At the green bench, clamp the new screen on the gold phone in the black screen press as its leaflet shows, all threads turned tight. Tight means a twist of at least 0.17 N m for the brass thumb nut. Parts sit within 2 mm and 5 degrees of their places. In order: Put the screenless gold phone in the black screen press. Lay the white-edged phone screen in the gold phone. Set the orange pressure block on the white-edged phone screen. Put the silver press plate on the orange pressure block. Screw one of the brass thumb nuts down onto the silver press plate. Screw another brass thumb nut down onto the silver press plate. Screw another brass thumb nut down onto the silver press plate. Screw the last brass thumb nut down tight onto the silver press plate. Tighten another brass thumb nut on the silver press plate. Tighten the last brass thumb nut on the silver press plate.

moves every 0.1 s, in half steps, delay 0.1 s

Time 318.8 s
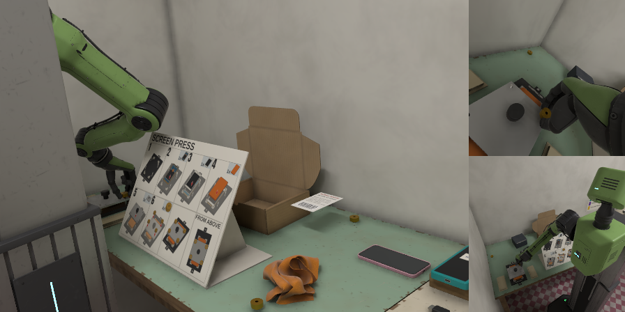C516 R398627612500600501570499572018t514532624i523564625m507565626r490540560e438553551

R503498501496388500500t502505499i500498500m500496499r500500504
R501500497496394500500t501510497i500497499m500496498r500500499
R499500498498472501500t498511497
R498500501503562501500t498509498i499496499
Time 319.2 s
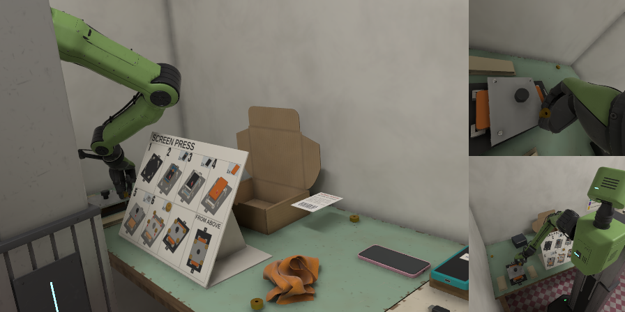C516 R398627612501600498511502599019t517531624i524564625m507564625r490541563e449540555

R498500501504614500500m500496499r500500497
R497500499504608498500t501508498i500498499m500497499r500500498
R500500500501528497500t502502500i500499500m500499500r500500501
R503500501497438499500t502499500m499498500r500499506
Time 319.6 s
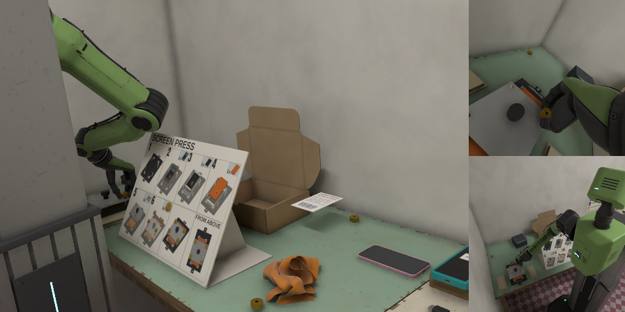C516 R397627612500600501570499572018t513532624i524564625m507566626r490541560e438554551

R504498500496386502500t503499500m499496499
R502500499496392502500
R499500498498474501500i500498500
R497500499503564501500t499503499i500499500
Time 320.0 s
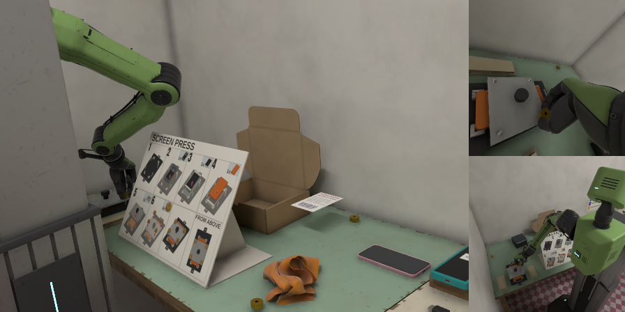C516 R399627612501600498511502599020t516529625i524564625m506563625r490540565e449539555

R495500498504614498500t500507498i499498499r500501499
R497500497504606498500i499498499m500498499
R499500498502528499500t501502500i500499500m500498500r500500499
R503500501497438499500i500499500m501498499r500500501
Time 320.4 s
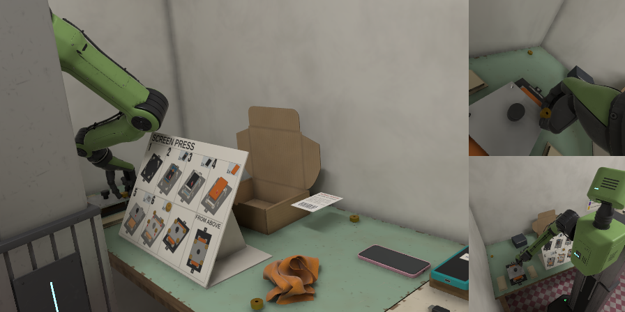C516 R397627612500600501570499572019t515532624i524565625m506566626r490541565e438554551

R504498500496388500500t500506499i499496499m500495498r499500500
R502500499496392502500t500510497i499496499r500500497
R499500498498474501500t499511497r500500497
R500500500503562501500t498511497i500495499m500496499r500500497
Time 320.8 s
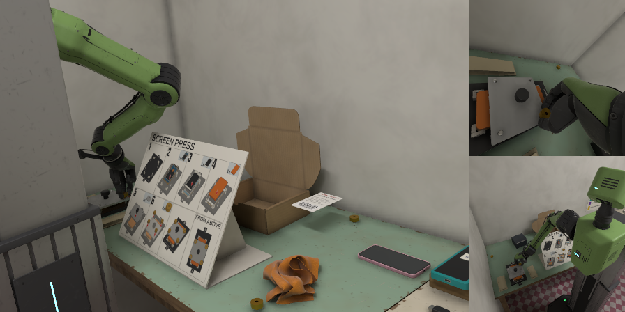C516 R398627612500600498511502599018t517531624i523564625m506564625r490540563e449539555

R498500501504614498500r500500497
R499500498503608497500t500508498i499497499m500497499r500500498
R500500500499528498500t501503499i499499499m500499499r500500501
R503500501498438501500t501499501i500499500m500497500r500500506
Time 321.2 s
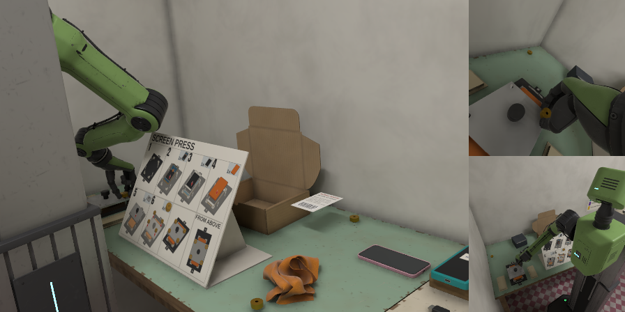C516 R397627612500600501570499571019t514532624i524564625m506566626r490540560e438554551

R504498500496386502500t501500500m501499500
R503500497496392502500t500507498i500499500m500499499r500500503
R499500498498472501500t499512497i499496499m500498499r500500497
R498500501503562501500t499510497m500498499r500500497
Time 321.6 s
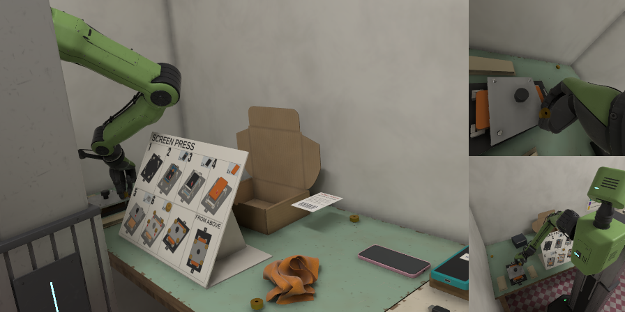C516 R398627612500600498516502599019t515531624i524565626m506564625r490540565e449539555

R496500502504612500500r500500497
R497500499504608498500t502507498i499497499
R498500501499528498500t502502500i500499500m500499500r500500501
R501500502497438499500t503500500r500500504
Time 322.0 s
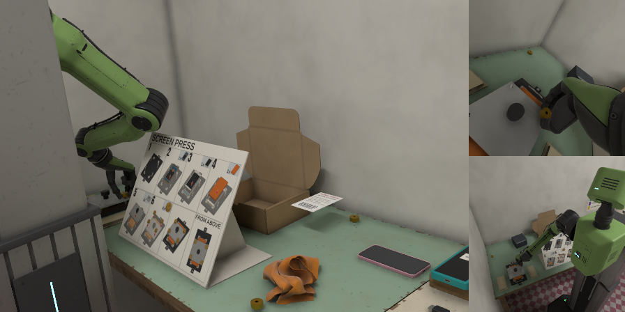C516 R398627612500600501570499571019t513532624i524565626m506566625r490540562e438553551

R505498502496386502500t502505499i499495499m500496499r500500503
R504500498496392502500t501511497i499494498m500496498r500501498
R499500498498474501500t499511497i499496499m500498499r500500497
R498500501502564499500t498509498r500500497
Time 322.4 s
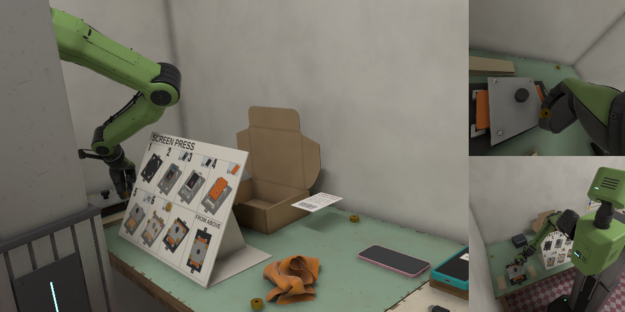C516 R398627612500600498511502599018t516531624i524564625m506564625r490541563e449539555

R498500501504612498500r500500497
R499500498505614498500
R499500498504576498500t501507498r500501497
R500500500501532497500t502505499i500497499
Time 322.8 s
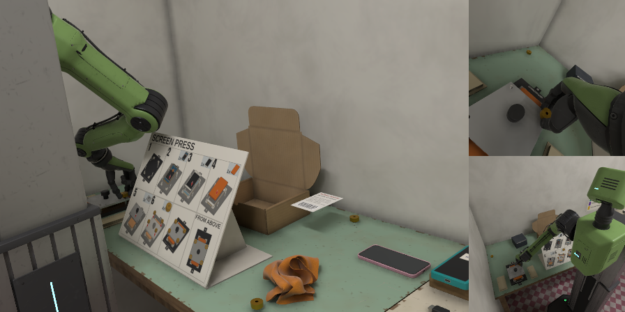C516 R397627612500600501573499568018t512532624i524564626m506566625r490541560e438554551

R502500499t502503499m500497499r500501499
hold
R502500499500492500500t501503499i499498499r500500501
R503500501498450501500t500501500i500499500m500499500
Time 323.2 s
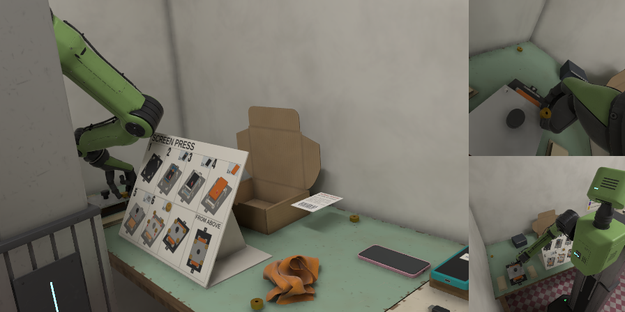C516 R398627612501600501577499564019t513531624i524564626m506566625r490542558e434557552

R503500501496406502500t502501500i499498500r500498508
R502498499496382502500t502506498i499497499m500498499r500499506
R501500497496392502500t501511497i499495499m500497499r500500501
R499500498498472501500i500496499m500497499r500500497
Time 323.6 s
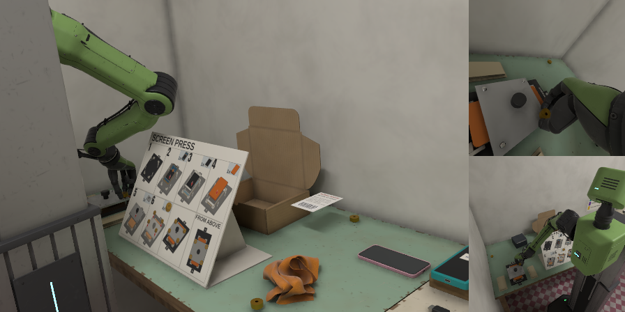C516 R398626612501600499524501597019t516530624i524564626m506565625r490540565e446544553

R498500501503562501500t498511497i499494498m500496498r500500497
R497500499504612500500m500497499r500500497
R497500499504606498500t500508498i499497499m500498499
R500500500500526500500t502502500i500499500m500499500r500500501
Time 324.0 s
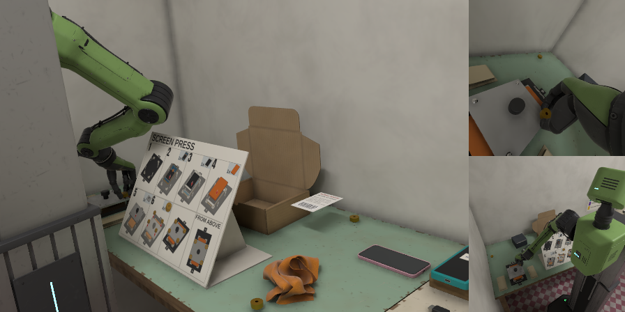C516 R398627612500600500560500580018t513532624i524563625m507565625r490541560e442549552

R503500501498438501500t503500500i500499500m500499500r500499506
R504498500496386502500t503505499i499497499m500497499r500500505
R502500499496392500500t501511497i499495499m500497499r500501499
R499500498498472501500t498512497r500500497
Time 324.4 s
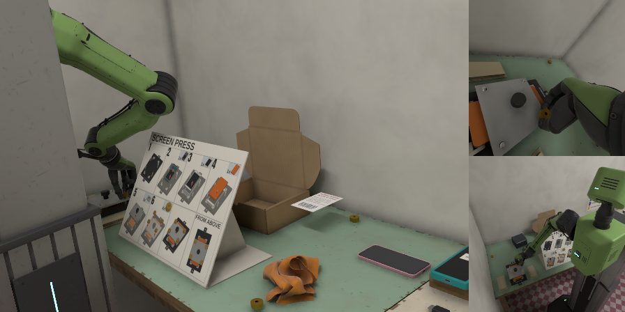C516 R398626612500600499524501597019t516530624i524564625m506564625r490540565e446544553

R497500499503562501500r500500497
R497500499504612500500t498510497r500500497
R497500499504608498500t500507498i499497499
R500500500499526498500t502502500i500499500m500499500r500500501
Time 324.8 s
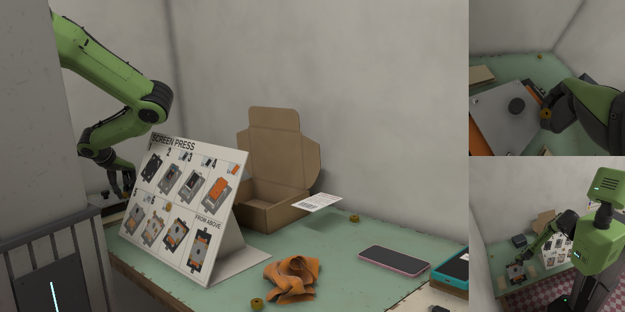C516 R398627612499600501561500580018t512532624i524563626m507565625r490541560e442549552

R503500501497436499500t503499501i499499500m500497500r500499506
R504498500496386502500t504499501
R502500499496392502500i499499499m500497500r500500504
R497500499498472501500i500498499m500497500
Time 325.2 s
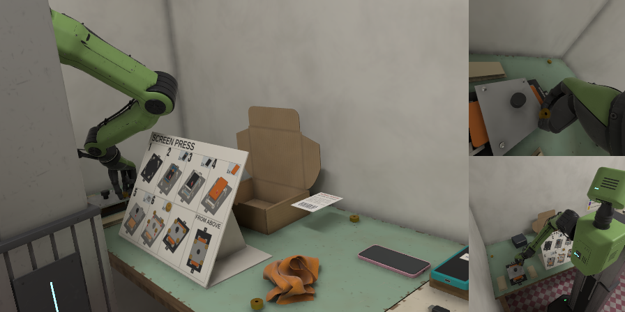C516 R399626612500600499525501597021t516529625i524565626m507564625r490540565e446544553

R496500500503562501500t500502499
R495500498504612500500t500503499i500497499m500499500
R495498498504606498500t500500499i500501499m500503499
R497498499499528498500t500498499i499503499m499504499
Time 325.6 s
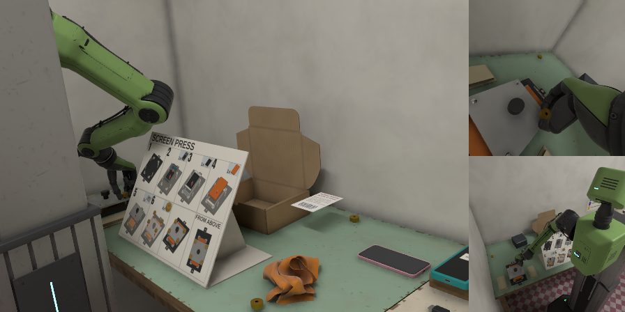C516 R398627612500600500560500580020t515529625i524564625m507564626r490540566e442549552

R502500499497438499500t500501500i499500500m499497499
R504498500496388502500t500508499i499496500m500493499r500500499
R503500497496394502500t501518496i499491499m500489497r500500497
R499500498498472501500t502527490i499487496m500487494
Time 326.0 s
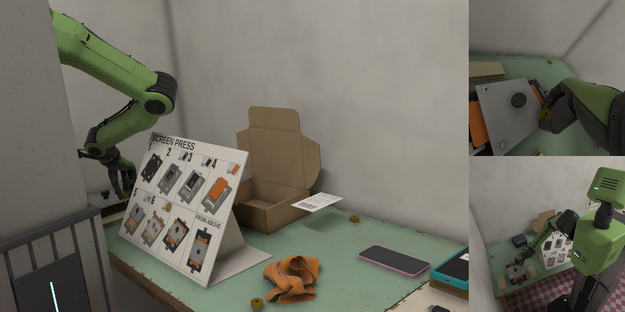C516 R398627612500600499524501597019t516530624i523564625m506563625r490540566e446544553

R498500501503562501500t501522492i499488496m500489495r500500497
R496500500504612500500t500516494i499492497m500493497r500500497
R496500500504608498500t500511497i499496499m500495499r500500498
R497498499499528498500t501504499i500499499m500498499r500500501
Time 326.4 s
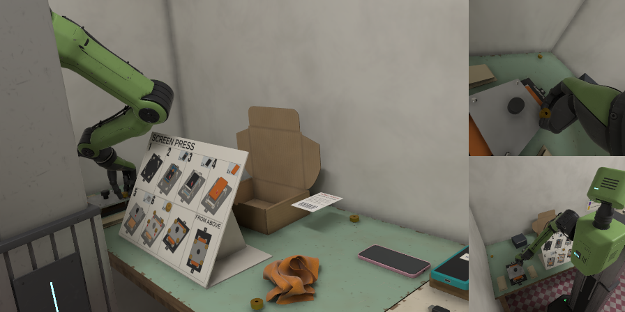C516 R398627612500600500560500580017t515532624i524564625m507563625r490540561e443549552

R501498502498438501500t501499501i500499501m500499500r500500505
R503500501496388502500
R502500499496394502500i499498500
R497500499498472501500
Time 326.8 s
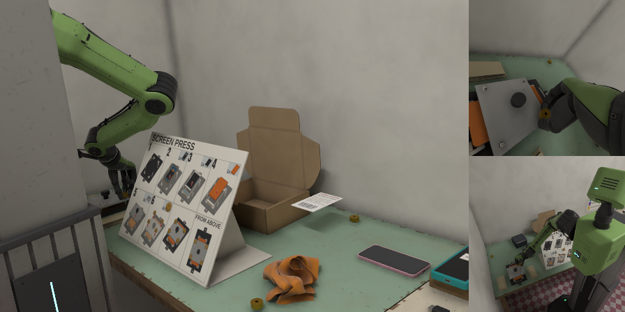C516 R398627612500600499524501597020t516529625i524564626m507564626r490540566e446544553

R496500500503562501500t499502499i499497499m499498499
R495500498504614500500t499503499
R497498497504608498500t500500499i500501499m500503499
R499498498499528498500t500498499i500503499m500504499
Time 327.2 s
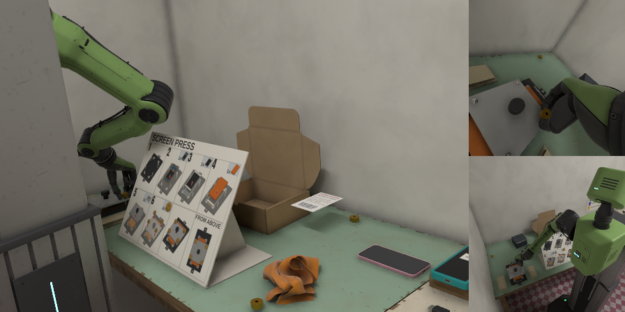C516 R398627612499600500560500580020t514530625i524564626m506565626r490540566e442549552

R503500501497440499500t501501499i500499499m500499499
R506500499496388500500t501508499i500495500m500494499r500500499
R503500497496394502500t502518496i499490499m500490498r500500497
R499500498498474501500t502528490i498486496m500487495
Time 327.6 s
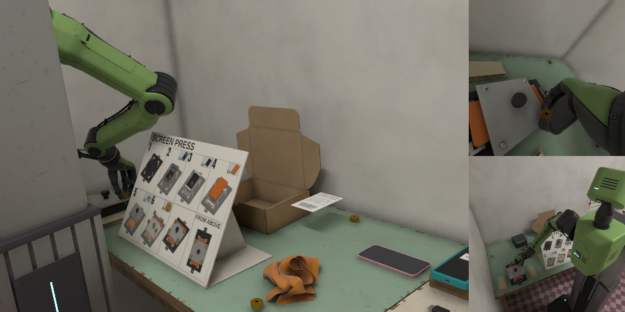C516 R398627612501600499523501597019t516530624i524564625m506564625r490540565e446544553

R500500500503564501500i497485495r500500497
R498500501504614500500t500520493i498490496m500492496r500500497
R497500499505616498500t502515496i499493498m499494498r500500497
R499500498503574497500t502511497i499495499m499496499r500500497
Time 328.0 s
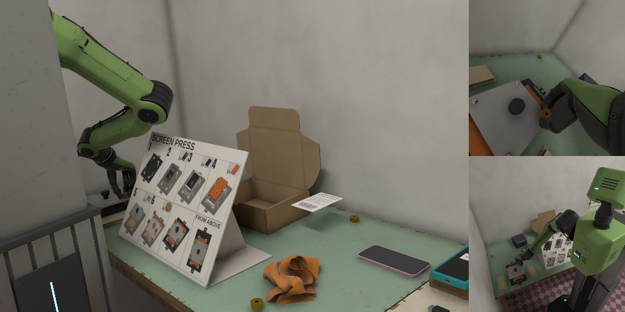C516 R398627612500600500561500579017t514532624i524562625m507564625r490540561e442549552

R499500498501530497500t503507498i499496499m500496499r500501497
Rt503504499i499496499m500496499
Rt502503499i499497499m500497499r500501499
R502500499500492500500t501502499i499498499m500498499
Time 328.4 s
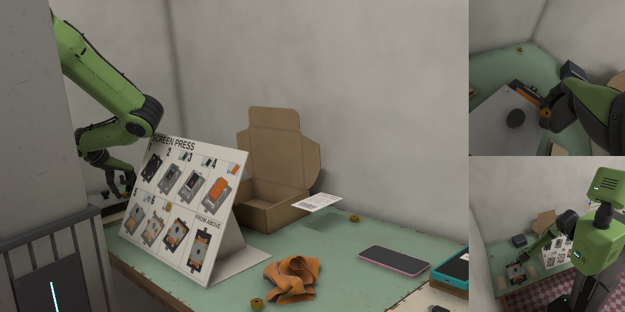C516 R398627612501600501577499563018t515532624i524564626m506565625r490541558e434557552

R503500501498452501500t500501500i500499500m500499500
R503500501496406502500t500500501m500498500r500499508
R502500499496382502500t500503499i500498499
R501500497496392502500t499509498i499496499m500497499r500500504
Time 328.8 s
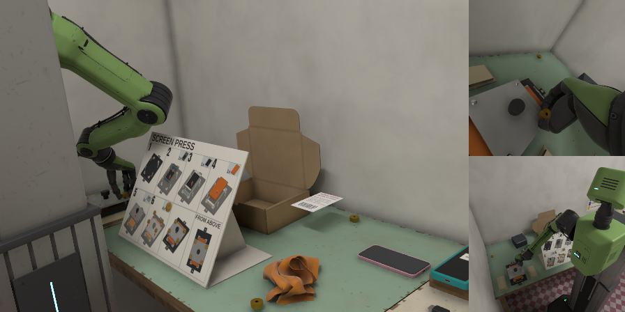C516 R398627612500600499544500590020t516529625i524564626m506564626r490541562e442550552

R499500498498472501500r500500497
R497500499503562501500t499507498i499495499r500500497
R497500499504612500500t499506498i499496499r500500497
R497500499504608498500t501504499i500498499m500499499
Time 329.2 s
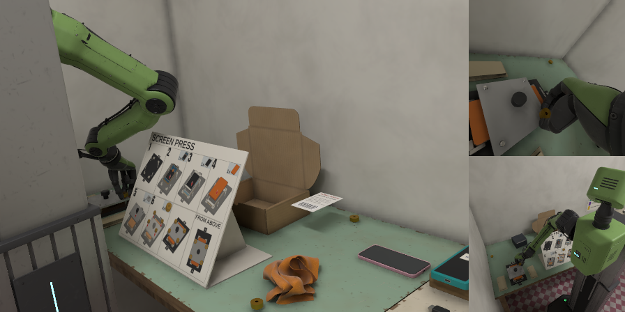C516 R398627612500600499542501591018t514531624i524564626m506564625r490541562e446544553

R498500501501528497500t501501500i500499500m500499500r500500501
R501498502497438499500t501500501r500499505
R503498501496386502500m500497500
R501500497496392502500t500501500r500500503
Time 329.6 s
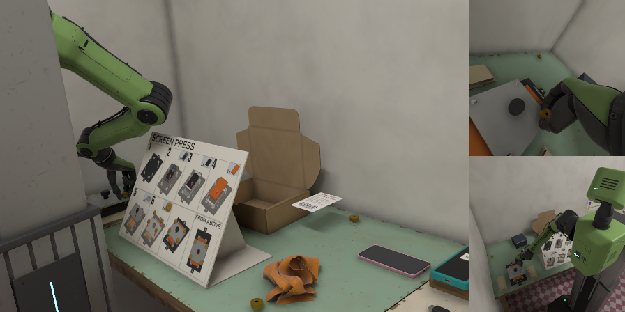C516 R398627612501600499544500590020t515529625i524564626m506564626r490540564e442550552

R499500498498472501500t500503499i499498499m501498499
R497500499503562501500m501498499
R496500500504614500500
R497498497504606498500t501499499i499502499m500502500
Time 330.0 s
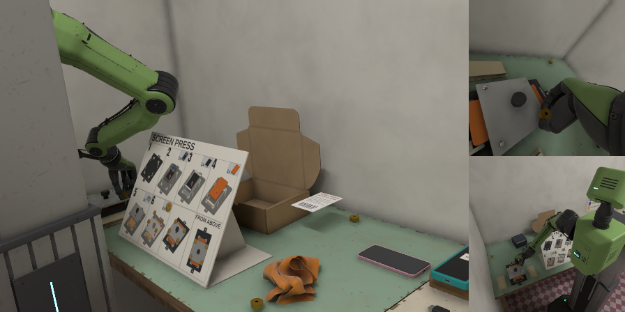C516 R398627612500600499542501591020t514529625i524564626m507564625r490540566e446544553

R499498498502528499500t501498499i499503499m500503499
R503500501497438499500t501502499i500498499m499497499
R504498500496388500500t500506499i500497500m499495499
R501500497496392502500t501516496i500493499m499492498r500500498
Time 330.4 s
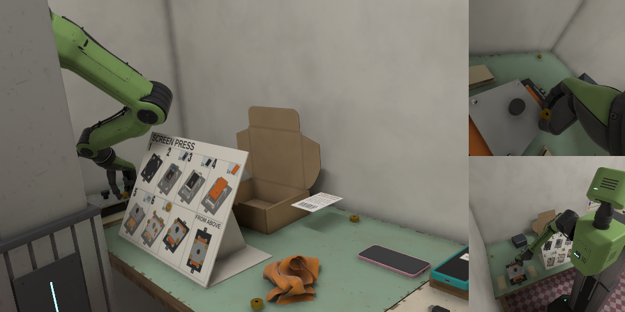C516 R398627612501600499534501594020t516529624i523564625m506564625r490540566e446545553

R499500498498472501500t502526491i499489497m500489495r500500497
R498500501503562501500t502526490i498487496m500488495r500500497
R496500502504614500500t501523492i498489496m500490496r500500497
R497500499504608498500t501516495i499493498m499493498
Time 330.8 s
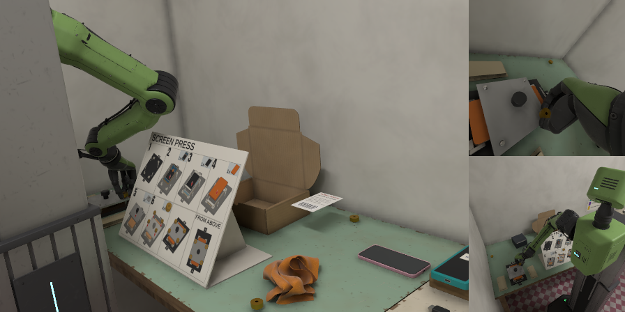C516 R398627612500600499542501591016t515532624i524563625m506563625r490540563e446544553

R498500501499528498500t501506499i500498500m500497499r500500501
R501500502497438499500t501498501i500499501m500499500r500500505
R503498501496386502500t502498501
R502500499496392502500
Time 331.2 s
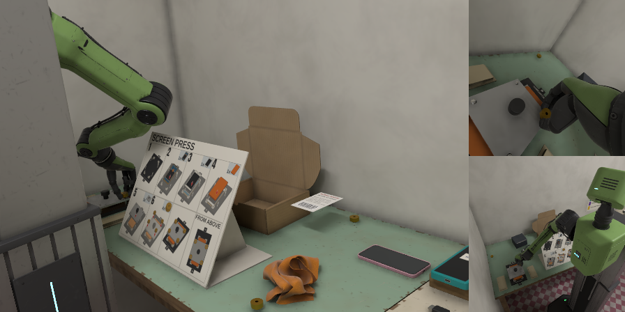C516 R398627612501600499544500590020t515530625i524564626m506564625r490540565e442550552

R499502498498472501500m500498500
R497500499503562501500t500502500i499497499
R496498500504614500500t500503499
R497498497504608498500t500499499i499502499m500503500
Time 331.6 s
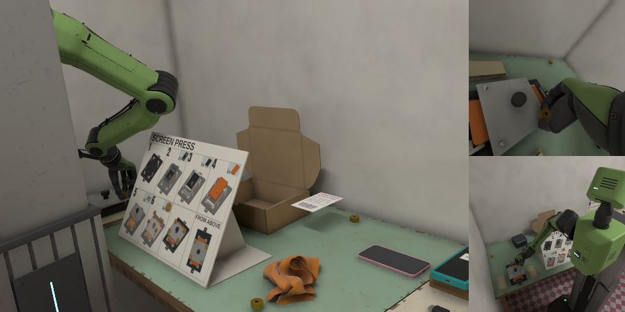C516 R398627612500600499542501591020t515529625i524563626m506564626r490540566e446544553

R499500498499528498500t500498499i499504499m500504499
R503500501497438499500t500501499i499498499m500497498
R506498499496388502500t500502500m500495499
R503500497496394502500i501497500
